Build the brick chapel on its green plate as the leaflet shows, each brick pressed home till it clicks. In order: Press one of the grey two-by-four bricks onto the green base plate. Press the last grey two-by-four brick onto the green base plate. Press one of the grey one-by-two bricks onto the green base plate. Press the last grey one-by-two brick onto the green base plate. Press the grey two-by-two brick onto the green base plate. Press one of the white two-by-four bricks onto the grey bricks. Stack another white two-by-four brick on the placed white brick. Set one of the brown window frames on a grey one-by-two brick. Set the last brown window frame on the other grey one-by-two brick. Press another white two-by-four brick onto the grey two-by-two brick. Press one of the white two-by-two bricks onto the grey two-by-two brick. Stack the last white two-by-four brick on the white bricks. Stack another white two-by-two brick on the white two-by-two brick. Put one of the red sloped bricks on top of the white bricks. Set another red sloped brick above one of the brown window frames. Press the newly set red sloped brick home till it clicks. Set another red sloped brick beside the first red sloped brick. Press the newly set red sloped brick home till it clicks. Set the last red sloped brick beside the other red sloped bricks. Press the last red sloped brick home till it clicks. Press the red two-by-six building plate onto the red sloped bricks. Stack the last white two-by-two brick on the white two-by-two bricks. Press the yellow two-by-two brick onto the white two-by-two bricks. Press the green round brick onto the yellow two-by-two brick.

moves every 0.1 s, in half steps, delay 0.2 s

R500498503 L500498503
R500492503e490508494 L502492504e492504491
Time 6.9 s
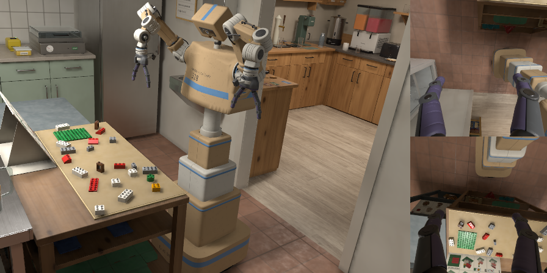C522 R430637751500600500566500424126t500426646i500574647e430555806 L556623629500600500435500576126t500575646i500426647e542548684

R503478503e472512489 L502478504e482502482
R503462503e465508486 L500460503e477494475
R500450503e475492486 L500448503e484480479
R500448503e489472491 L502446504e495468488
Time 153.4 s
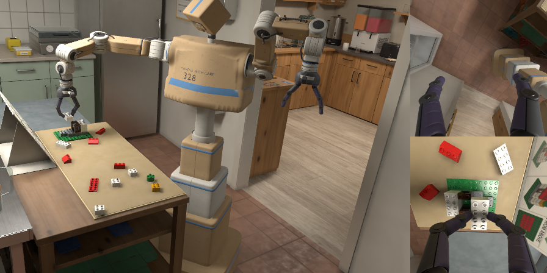C522 R348674704500600500418500443024t500480645i500522646e379589744 L608610612500600500407500537126t500575646i500426647e570541648

hold
hold
hold
hold
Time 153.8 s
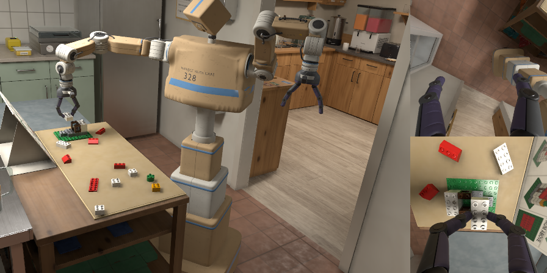C522 R348674705500600500418500443024t500480645i500522646e379589745 L608610613500600500407500537126t500575646i500426647e569540649

hold
hold
R504506505
R506516505
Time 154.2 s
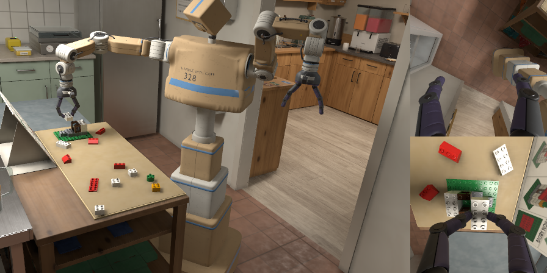C522 R348674704500600500418500443024t500480645i500522646e379589744 L608610612500600500407500537126t500575646i500426647e569540649

R504520505
R504518502
R504510502
hold
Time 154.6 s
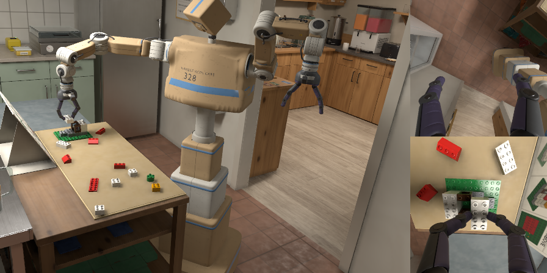C522 R349678705500600500418500443024t500480645i500522646e379590745 L608610612500600500407500537126t500575646i500426647e569540649

hold
hold
R504508502499500502500
R504520502496500503500
R505526503
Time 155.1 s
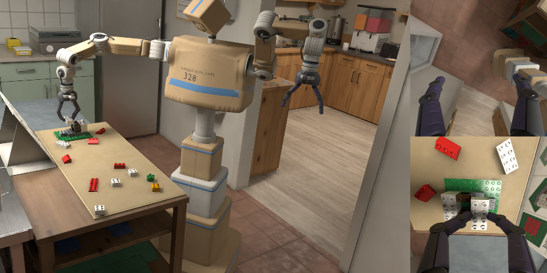C522 R349679705500600500418500443024t500480645i500522646e379591745 L608610612500600500407500537126t500575646i500426647e569540649

R505524503
R505524503499500502500
R505524503
R504522505
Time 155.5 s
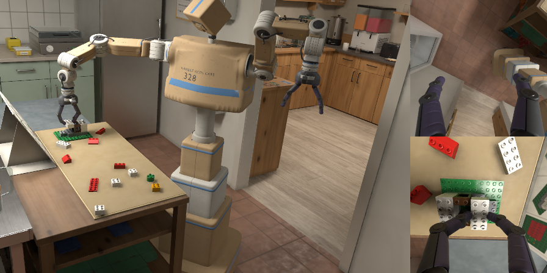C522 R349684705499600499418499443024t500480645i500522646e379593745 L608610612500600500407500537126t500575646i500426647e569540649

R503518504
R504510502
R504504500
hold
